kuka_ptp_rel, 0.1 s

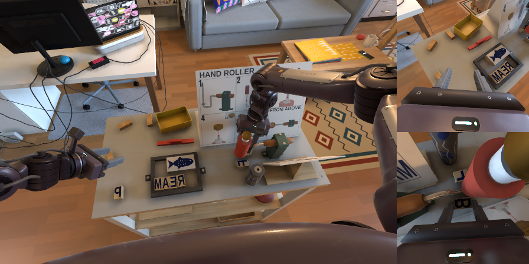R joints 81 35 -114 65 -69 25 132, 479 -246 34, -31 21 -93, 23 96 14, 44. L joints 85 85 -119 125 -18 -11 -106, 444 223 137, 51 -43 -74, -64 -77 0, 54. Torso joints 844. Base. Head -8 56. Camera 127 -9 693, 55 -8 -83, -14 -99 0

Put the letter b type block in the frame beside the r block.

R: PTP_REL {A1 0.75, A2 -0.26, A3 -0.02, A4 0.37, A5 -0.55, A6 -0.36, A7 -0.33}
R: GRIP(34.4)
L: PTP_REL {A1 0.00, A2 -0.02, A3 0.00, A4 -0.05, A5 0.01, A6 0.05, A7 0.00}
